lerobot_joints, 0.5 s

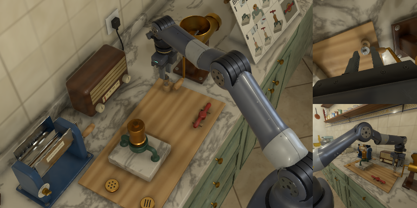R joints 20 67 27 1 86 -21, 679 -223 105, 0 1 -100, 1 -100 -1, 31. Torso joints 541. Base. Camera 15 715 1296, 39 -51 -77, -83 -56 -5
{"j1.pos": 20.1, "j2.pos": 67.3, "j3.pos": 27.1, "j4.pos": 0.8, "j5.pos": 85.7, "j6.pos": -20.7, "grip.pos": 28, "t1.pos": 541.2, "forward.pos": 0.0, "left.pos": 0.0, "turn_left.pos": 0.0}

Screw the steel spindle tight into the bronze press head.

{"j1.pos": 20.1, "j2.pos": 67.8, "j3.pos": 28.0, "j4.pos": 0.6, "j5.pos": 84.3, "j6.pos": -20.6, "grip.pos": 28, "t1.pos": 541.2, "forward.pos": 0.1, "left.pos": 0.0, "turn_left.pos": 0.0}
